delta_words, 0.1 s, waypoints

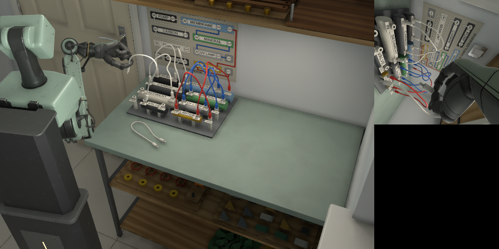R -283 935 1508, 81 31 -50, 52 0 85, 0, tips 25 46 130, 28 63 131, 8 54 76, -14 52 67. Base. Camera 1249, -3 65 76, 100 4 0

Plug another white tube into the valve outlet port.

R up 1 tipaway 0 open 1t498512493i499489493m500501499r500500500 B500500500
